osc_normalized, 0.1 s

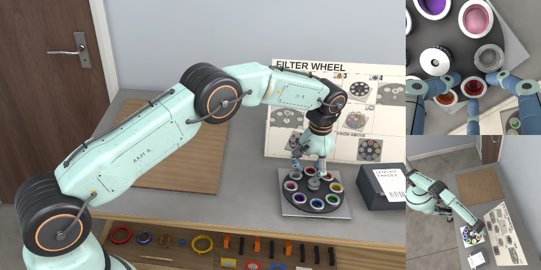R 341 -570 36, 0 0 -100, 97 24 0, 43, tips 0 -29 146, 26 14 147, -25 15 147. Base. Camera -483 -313 829, 78 5 -63, 5 -100 -2

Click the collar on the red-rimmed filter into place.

[0.000, 0.000, 0.063, 0.000, 0.000, 0.000, 0.38, 0.000, 0.000, 0.000, 0.007, 0.005, 0.000, 0.000, 0.000, 0.000, 0.000, 0.000, 0.000]
